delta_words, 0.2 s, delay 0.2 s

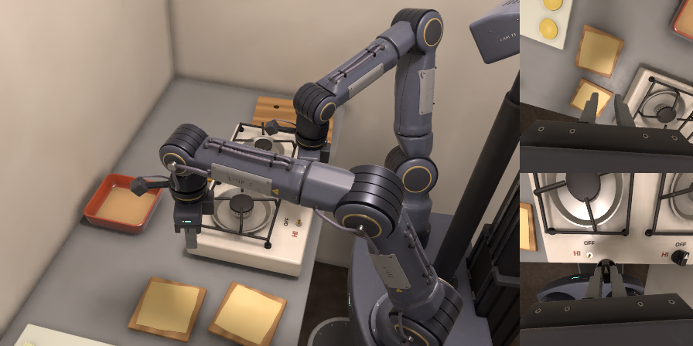R 134 839 866, 1 100 0, 13 0 99, 13. L -106 793 659, 0 100 0, -3 0 100, 26. Base. Camera 1008, 2 68 73, 100 -3 0

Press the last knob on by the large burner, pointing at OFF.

R left 9 down 41 near 41 tipnear 1 cw 6 close 12 L right 0 B500500500
